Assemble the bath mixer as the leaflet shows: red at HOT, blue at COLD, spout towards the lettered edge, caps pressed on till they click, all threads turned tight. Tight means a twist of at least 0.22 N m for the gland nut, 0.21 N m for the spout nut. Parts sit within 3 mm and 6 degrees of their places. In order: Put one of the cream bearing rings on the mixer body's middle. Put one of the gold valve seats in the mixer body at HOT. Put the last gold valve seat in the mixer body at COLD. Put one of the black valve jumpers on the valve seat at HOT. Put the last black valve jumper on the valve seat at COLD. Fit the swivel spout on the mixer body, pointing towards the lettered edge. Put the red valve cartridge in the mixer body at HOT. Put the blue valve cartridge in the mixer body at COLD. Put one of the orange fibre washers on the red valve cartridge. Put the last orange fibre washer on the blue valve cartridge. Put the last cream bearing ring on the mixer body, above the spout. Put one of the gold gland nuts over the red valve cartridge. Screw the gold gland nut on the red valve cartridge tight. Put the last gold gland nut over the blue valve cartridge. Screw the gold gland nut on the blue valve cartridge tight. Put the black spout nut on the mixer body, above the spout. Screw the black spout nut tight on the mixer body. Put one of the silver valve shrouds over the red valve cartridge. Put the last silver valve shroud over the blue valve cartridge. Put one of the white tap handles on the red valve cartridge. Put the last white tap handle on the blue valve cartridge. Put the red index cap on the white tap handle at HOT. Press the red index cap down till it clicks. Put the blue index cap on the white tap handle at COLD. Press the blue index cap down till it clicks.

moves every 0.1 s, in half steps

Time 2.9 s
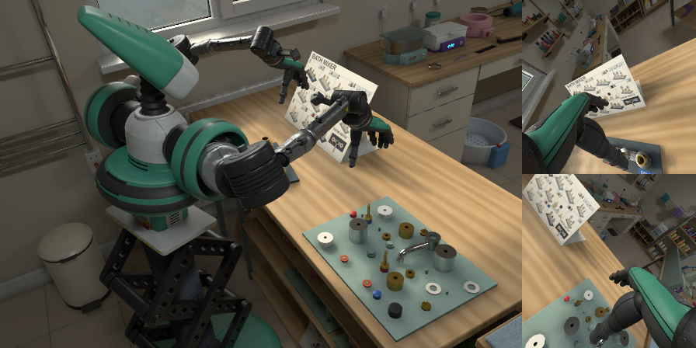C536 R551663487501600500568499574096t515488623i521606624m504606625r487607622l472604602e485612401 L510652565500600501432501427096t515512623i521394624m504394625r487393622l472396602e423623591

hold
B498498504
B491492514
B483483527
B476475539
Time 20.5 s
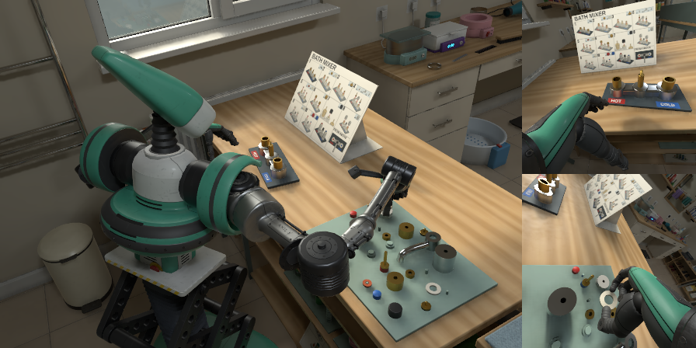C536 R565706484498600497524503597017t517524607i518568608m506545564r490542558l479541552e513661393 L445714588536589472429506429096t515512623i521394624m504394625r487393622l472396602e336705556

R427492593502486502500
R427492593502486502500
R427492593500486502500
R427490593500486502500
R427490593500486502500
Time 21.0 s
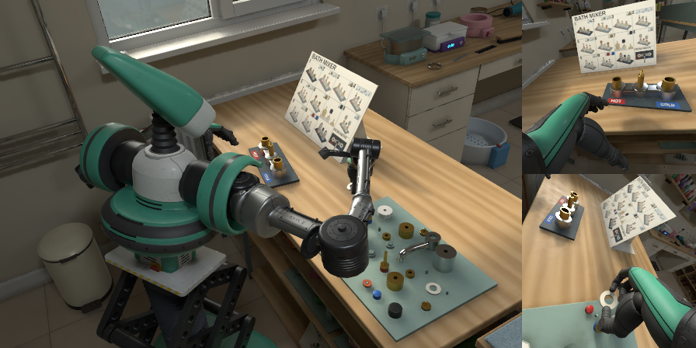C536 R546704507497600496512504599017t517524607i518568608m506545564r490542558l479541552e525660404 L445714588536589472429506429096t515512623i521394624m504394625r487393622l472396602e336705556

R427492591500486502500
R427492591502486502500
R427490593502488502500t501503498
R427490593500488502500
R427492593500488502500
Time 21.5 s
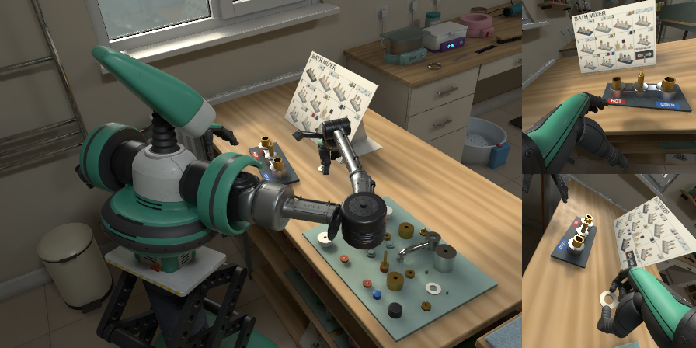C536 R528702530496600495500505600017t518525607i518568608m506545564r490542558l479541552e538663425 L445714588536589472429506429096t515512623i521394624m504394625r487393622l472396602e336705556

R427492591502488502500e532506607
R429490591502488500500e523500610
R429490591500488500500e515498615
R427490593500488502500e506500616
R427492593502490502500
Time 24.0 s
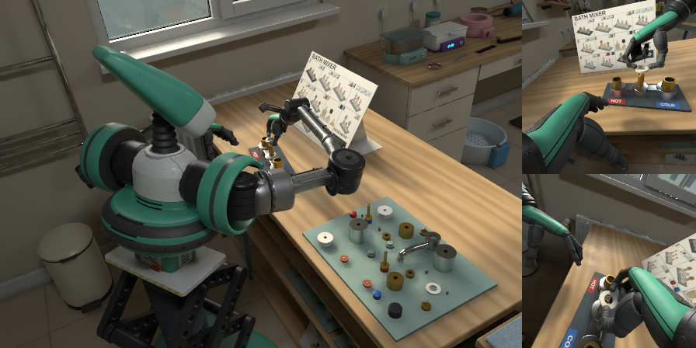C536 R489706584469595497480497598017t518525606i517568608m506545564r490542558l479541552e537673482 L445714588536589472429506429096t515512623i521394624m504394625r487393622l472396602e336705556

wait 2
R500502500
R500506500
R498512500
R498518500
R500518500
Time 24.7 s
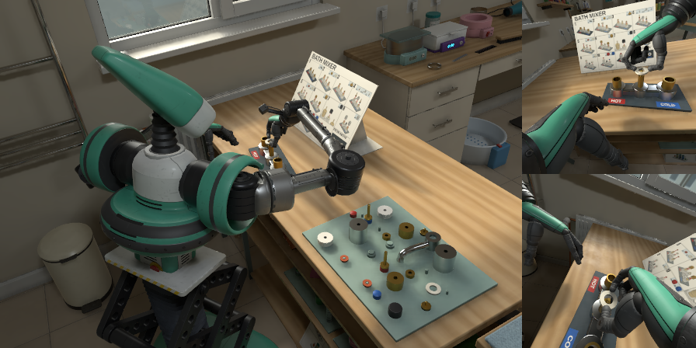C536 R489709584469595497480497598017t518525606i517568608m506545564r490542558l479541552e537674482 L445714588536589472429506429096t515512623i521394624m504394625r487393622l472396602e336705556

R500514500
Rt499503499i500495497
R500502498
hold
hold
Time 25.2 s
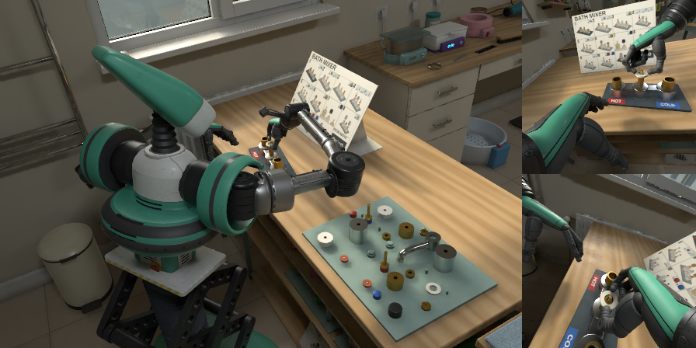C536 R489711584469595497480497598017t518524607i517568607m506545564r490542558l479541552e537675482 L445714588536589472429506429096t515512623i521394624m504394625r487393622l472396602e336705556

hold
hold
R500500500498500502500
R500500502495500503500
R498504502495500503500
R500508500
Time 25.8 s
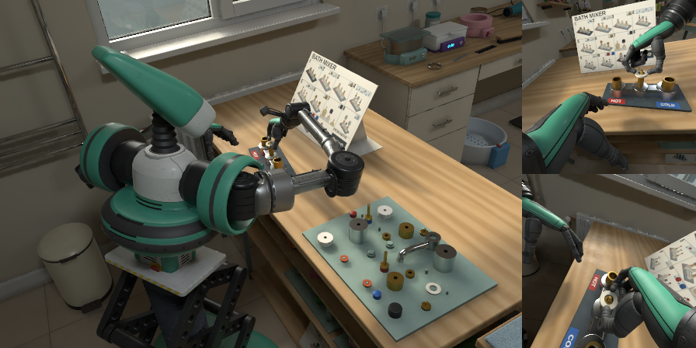C536 R489711584467594495480498598017t518524607i517568607m506545564r490542558l479541552e536675483 L445714588536589472429506429096t515512623i521394624m504394625r487393622l472396602e336705556

R500508498
Re502494498
hold
hold
hold
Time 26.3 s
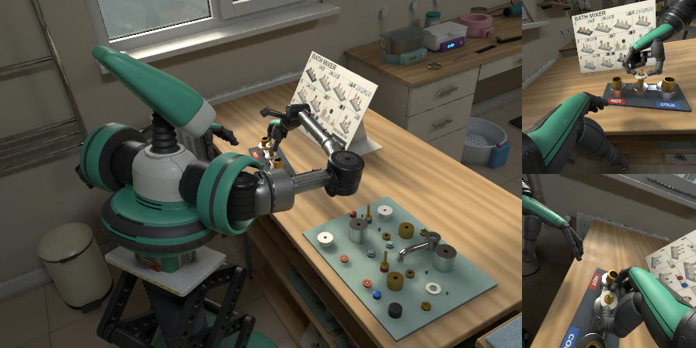C536 R489712584467594495480499598017t518524607i517568607m506545564r490542558l479541552e536675482 L445714588536589472429506429096t515512623i521394624m504394625r487393622l472396602e336705556

R500506500
R500512500
R498516500
R498514500t499502499i500496499
R500510500500502500500t500501500i500499500
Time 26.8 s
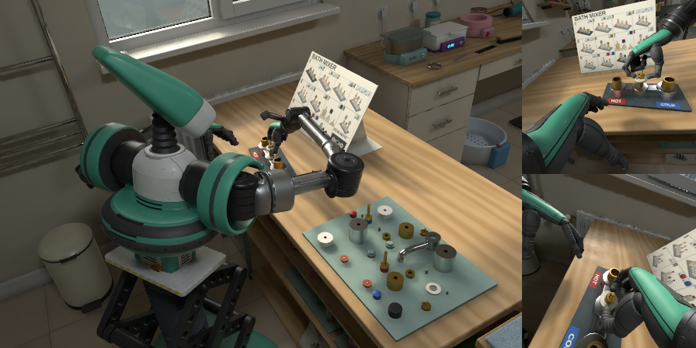C536 R489715584467594495480499598017t517524607i517568608m506545564r490542558l479541552e536676482 L445714588536589472429506429096t515512623i521394624m504394625r487393622l472396602e336705556

Rt500499500i500501500
Rt500498500
Rt500497500i500503500
Rt499494500i499507500m500499504r500500502l500499502
Rt498494500i499508500m500500506l500499504
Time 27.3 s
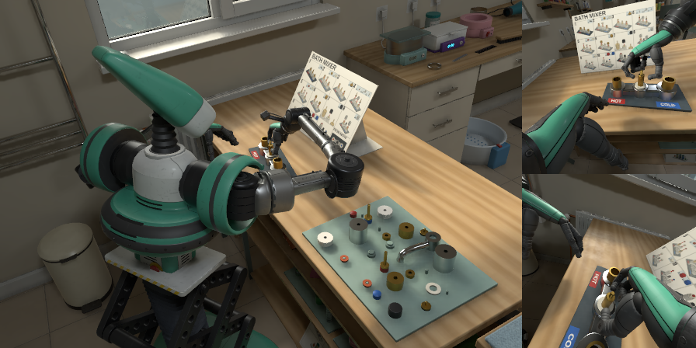C536 R489715584467594495481499598024t517520607i517573608m506544566r490542559l479541554e536676482 L445714588536589472429506429096t515512623i521394624m504394625r487393622l472396602e336705556

Rm500500506r500499506
Rt500498500m500500506l500500503
R500488500t500499500r500499505l500500502
R500466500l500500502
R503444492498502500500m500500501
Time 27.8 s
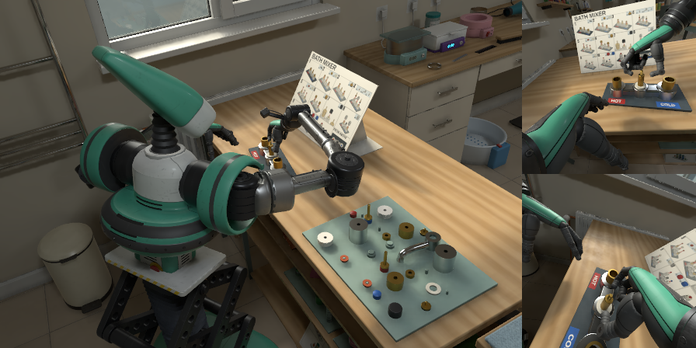C536 R489711584467594495481499598029t516516607i516577608m506544573r490540565l478540558e536675482 L445714588536589472429506429096t515512623i521394624m504394625r487393622l472396602e336705556

R511428479498506498500l500499501
R526436455496514497500t501505499i501495500l501499501
R544458425493520495500e530468425
R555484405491526495500i501495500e531474403
R560498397491530493500t500501500i500499500e525480392
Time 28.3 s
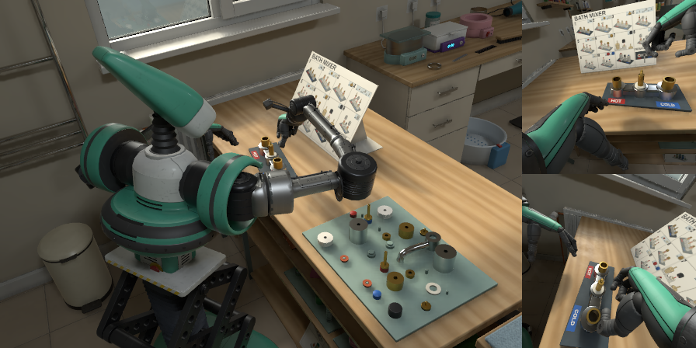C536 R498701568470595496497503600022t517521606i517572608m506544574r490540566l479539559e542668469 L445714588536589472429506429096t515512623i521394624m504394625r487393622l472396602e336705556

R561504395489534492500t500501500i500498499m500500499r500500499l500500499
R561504395489536492500t500499500i500499500m500500501r500500501l500500501
R558506399489538492500l500500501
R558506403487538492500t500502500i500496500m500500499r500500499l500500499
R555506405487538492500t500501500i500499500m500499500r499500500l500499500
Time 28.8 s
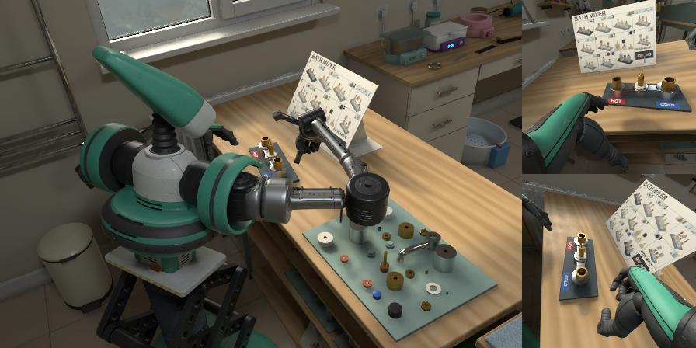C536 R513702543475597497529511595020t517522606i517569607m506544574r490540566l479539559e543665442 L445714588536589472429506429096t515512623i521394624m504394625r487393622l472396602e336705556

R553506408489538492500t500504499i500497499m500500498r500500498l500500499
R553506410491540493500t500501500i500502500m500500501r500500501l500500501
R552504414491540491500
R550504414489540490500
R548506416489538492500
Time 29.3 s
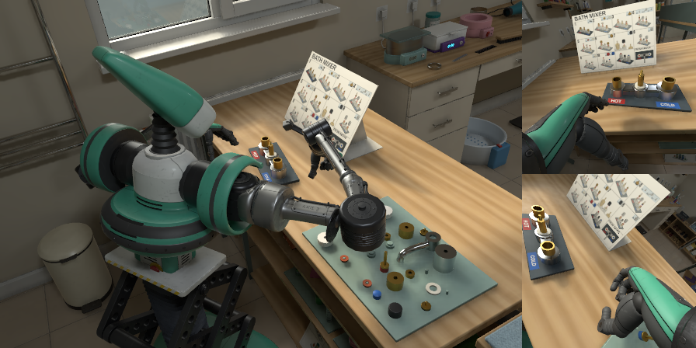C536 R526703521481598498560514579019t517523606i517571607m506544574r490540566l479539560e536662420 L445714588536589472429506429096t515512623i521394624m504394625r487393622l472396602e336705556

R550506416491540493500
R550504418493540493500
R550504418493540491500e454494437
R548504418493540491500e452498439
R550504418493540493500e451496445
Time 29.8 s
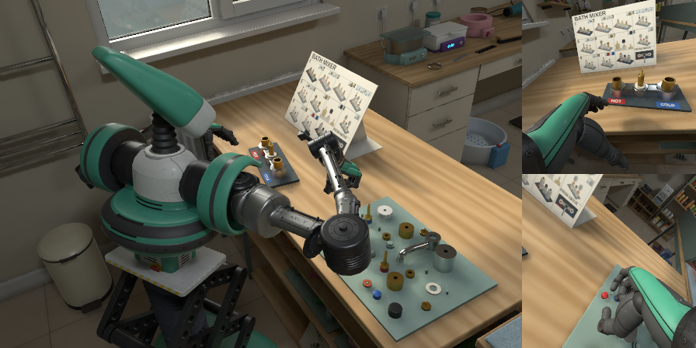C536 R538704500486599499584512552019t517523606i517571607m506544574r490540566l479539560e525660404 L445714588536589472429506429096t515512623i521394624m504394625r487393622l472396602e336705556

R550504416495540493500e446496448
R552504416495540493500
R550504414495540491500
R551504410495540491500
R553504408497540492500
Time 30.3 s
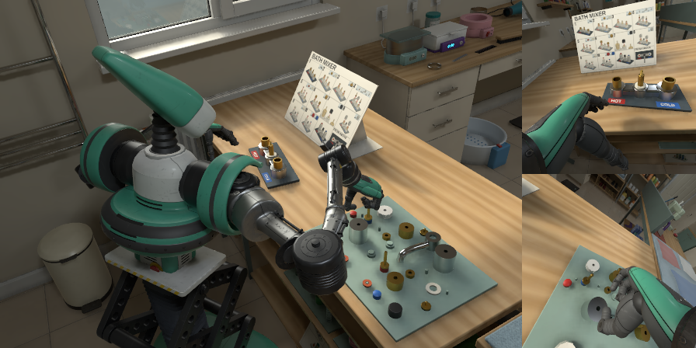C536 R551706478492600499598508520019t517523606i517571607m506544574r490540566l479539560e511658391 L445714588536589472429506429096t515512623i521394624m504394625r487393622l472396602e336705556

R555504407497540494500e446496468
R558506403497540494500e449498473
R560506399497540494500e453498477
R560508397499538494500e454494482
R558518401499534494500e462496485
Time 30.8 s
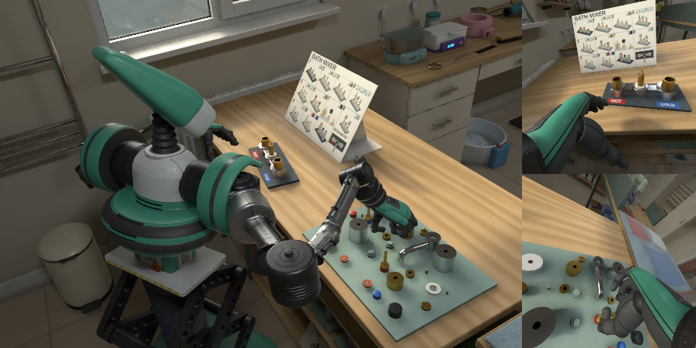C536 R566708454496600500599504486019t517523606i517571607m506544574r490540566l479539560e497657385 L445714588536589472429506429096t515512623i521394624m504394625r487393622l472396602e336705556

R555534409499530494500e471498490 L500498500
R542548429499524494500
R526560455499518496500
R513556482500512498500
R503548494500506498500
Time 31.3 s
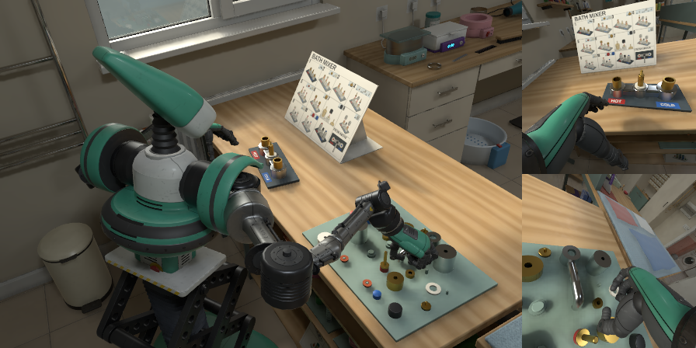C536 R574720441499600500595501469019t517523606i517571607m506544574r490540566l479539560e494657384 L445714588536589472429506429096t515512623i521394624m504394625r487393622l472396602e336705556

R500532498
R498516500
hold
hold
hold
R502506500
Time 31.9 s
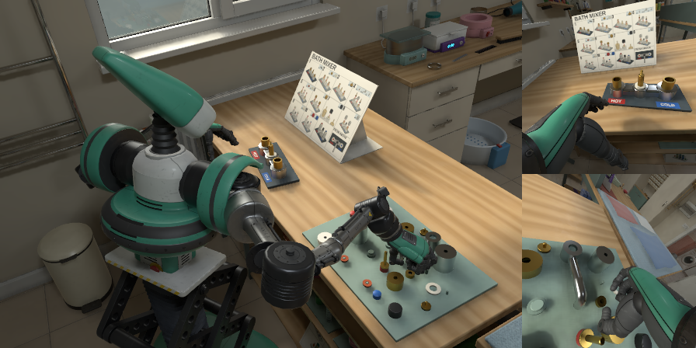C536 R574724441500600500595500469019t517523606i517571607m506544574r490540566l479539560e495657384 L445714588536589472429506429096t515512623i521394624m504394625r487393622l472396602e336705556

R504516499
R504528499
R502532498t501502500i500498500
R500526500500502500500t501505500i500496500e508510501
R500516500i500496500
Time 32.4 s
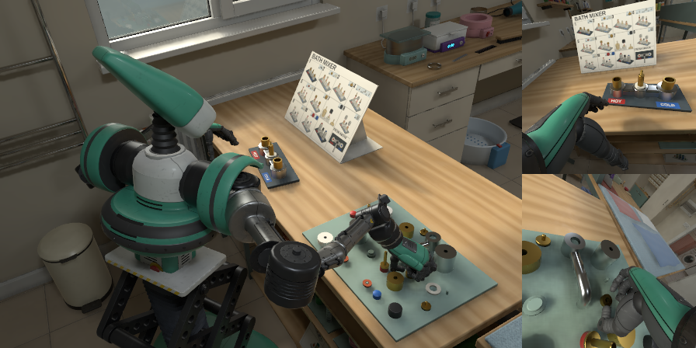C536 R574730440500600500595500469015t517526606i517568607m506544574r490540566l479539560e497658385 L445714588536589472429506429096t515512623i521394624m504394625r487393622l472396602e336705556

R500506502i500496500
R498504500500502500500i501496500
Rt500501500i501495500
R500500500500500500500t500502500i501495500
Rt500503500i500495500
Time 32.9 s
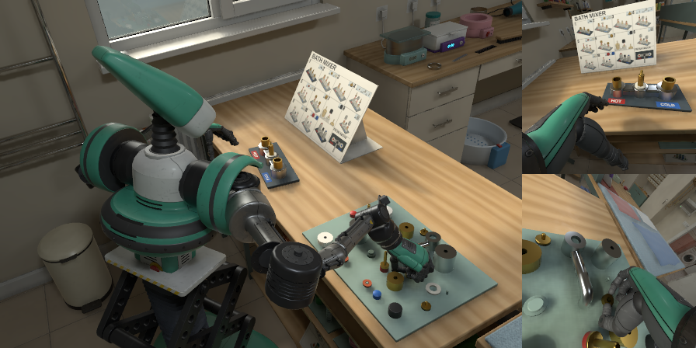C536 R574731441500600500595500468009t517529606i518562608m506544574r490540566l479539560e498658385 L445714588536589472429506429096t515512623i521394624m504394625r487393622l472396602e336705556

Rt500503500i500495500
Rt500500499i500499499
Rt500503498i500497498m500500497r500500497l500500498
Ri501497498l501500497
R500498500500498500500t501504499i501496499m500500497r500500497
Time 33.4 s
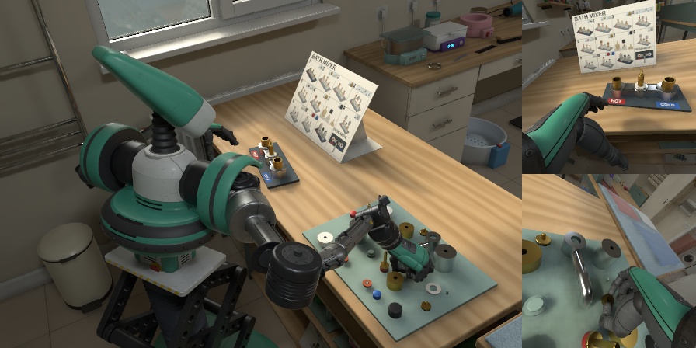C536 R574731440500600500595500468008t517530606i518562608m506544572r490540564l479539557e498658385 L445714588536589472429506429096t515512623i521394624m504394625r487393622l472396602e336705556

Ri501495498m500500497r500500497l501501497
R500500500m500500497r500500497
Rt500503498m500500497r500500497l500500498
R500494500m500500497r500500497l500500498
R500484500
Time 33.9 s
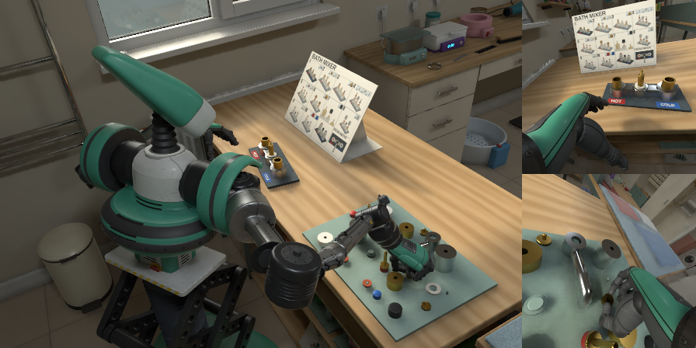C536 R574730440500600500595500469008t518530607i518562608m506544567r491540560l479540554e497658385 L445714588536589472429506429096t515512623i521394624m504394625r487393622l472396602e336705556

R500462502500496500500m500500497r499501498l500501498
R497438506500490500500
R489420519500484500500
R476414541500476500500t499503498m500501499r500501499e484498496
R463426568500472500500e500504500
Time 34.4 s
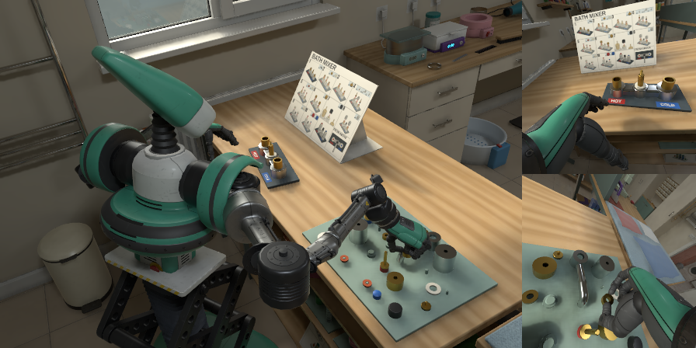C536 R571713446500600500598500482008t518530607i518562608m506544564r490541558l478541552e493656383 L445714588536589472429506429096t515512623i521394624m504394625r487393622l472396602e336705556

R452452586500468500500e514506504
R446474598500464500500e529502510
R442488601500462500500e537504513
R449494596502464500500e542506516
R467498562502476500500
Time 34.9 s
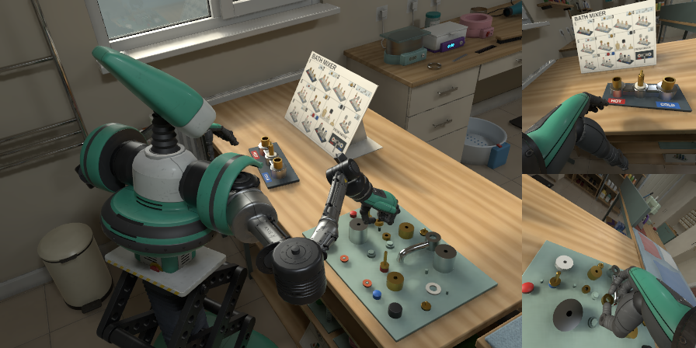C536 R558708470501600500599499511008t518530607i518562608m506545564r490542558l479541552e500657386 L445714588536589472429506429096t515512623i521394624m504394625r487393622l472396602e336705556

hold
R498500502
hold
hold
hold
R500492500
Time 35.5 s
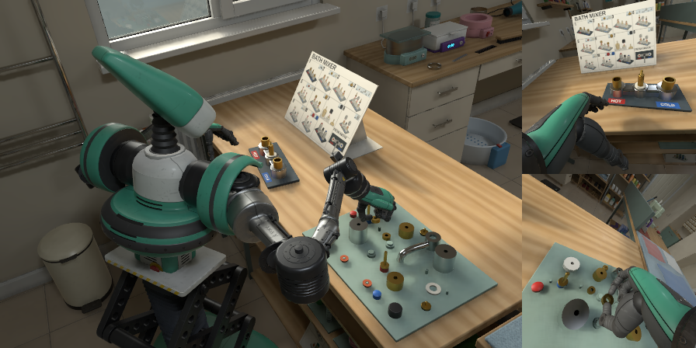C536 R558708471501600501599499513008t518530607i518562608m506545564r490542558l479541552e502658387 L445714588536589472429506429096t515512623i521394624m504394625r487393622l472396602e336705556

R500486500
R499484510500498500500
R497486522500494500500
R495490538500492500500
R493492554500488500500
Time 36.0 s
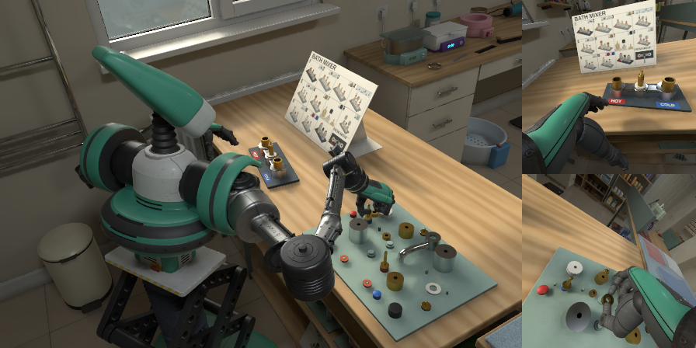C536 R557705475501600501599499516008t518530607i518562608m506545564r490542558l479541552e505658388 L445714588536589472429506429096t515512623i521394624m504394625r487393622l472396602e336705556

R492490574500482500500
R488488591500476500500
R480488604500468500500
R473490611500464498500
R465490608500460498500
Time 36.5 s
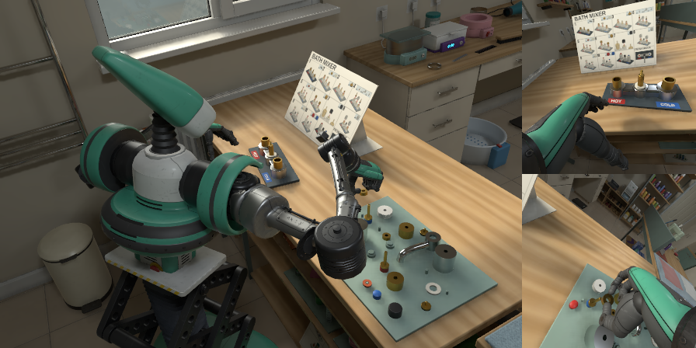C536 R553702498501600500593499538008t518530607i518562608m506545564r490542558l479541552e523659402 L445714588536589472429506429096t515512623i521394624m504394625r487393622l472396602e336705556

R458492601502460498500
R451494592502460500500
R446498585502460500500
R445498581500460500500
R445498577502458498500
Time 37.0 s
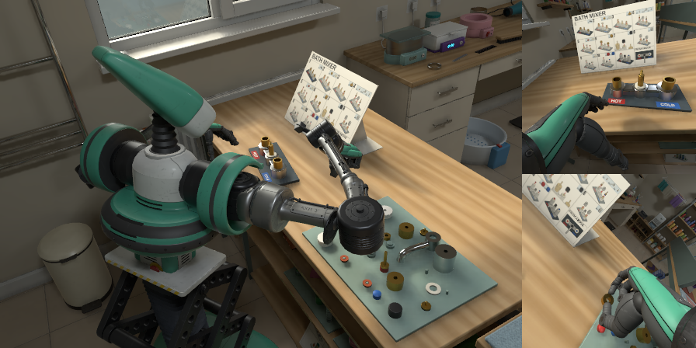C536 R541701521501600500574499567008t518530607i518562608m506545564r490542558l479541552e536662419 L445714588536589472429506429096t515512623i521394624m504394625r487393622l472396602e336705556

R445500575502458498500
R446500573502460498500
R446500573500460500500e523506570
R448498574500460500500
R450498574500460498500
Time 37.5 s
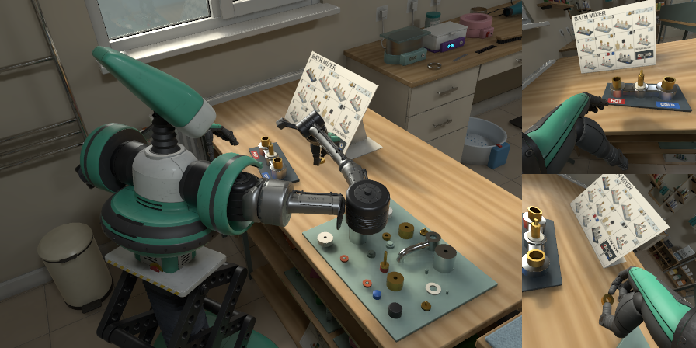C536 R528701540502600501546498589008t518530607i518562608m506545564r490542558l479541552e542664436 L445714588536589472429506429096t515512623i521394624m504394625r487393622l472396602e336705556

R448498574502460498500
R448498574502460498500
R446498573500458500500
R445500575500458500500
R445500577500460498500
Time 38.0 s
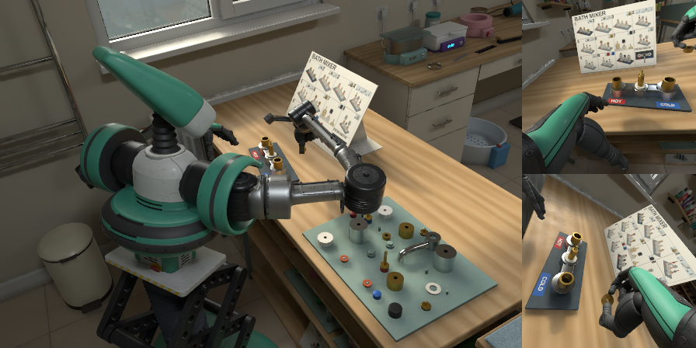C536 R515701559503600501512499599008t518530607i518562608m506545564r490542558l479541552e544667456 L445714588536589472429506429096t515512623i521394624m504394625r487393622l472396602e336705556

R443500579502460498500e489502583
R441498581502460500500
R440498585502460500500
R438500588500460498500
R435500594500462498500
